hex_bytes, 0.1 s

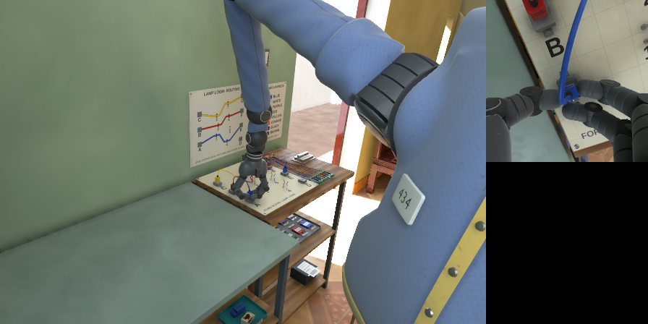R 56 646 1149, -4 99 10, 93 0 38, 4, tips 0 -15 159, 15 19 161, -15 5 159. Base. Camera 684, 2 40 92, 100 -5 0

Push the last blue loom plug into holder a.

7F58017FF800800800FFF800800800800800800800800800800800800
